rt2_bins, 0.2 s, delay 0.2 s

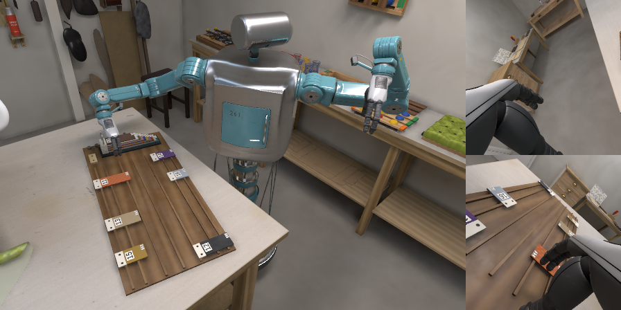R 247 -545 93, -1 0 -100, 74 67 -1, 69, tips 15 4 125, 21 89 126, 4 89 126. L 314 411 450, 0 0 -100, -100 0 0, 96, tips 15 12 123, 21 -106 124, 4 -106 125. Base. Camera 1277 176 937, -79 -15 -59, -23 97 5

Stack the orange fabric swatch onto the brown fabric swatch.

0 159 141 116 128 128 128 70 128 128 128 128 128 128 128 128 128 128 128 128 128 128 128 0 128 128 128 128 128 128 128 128 128 128 128 128
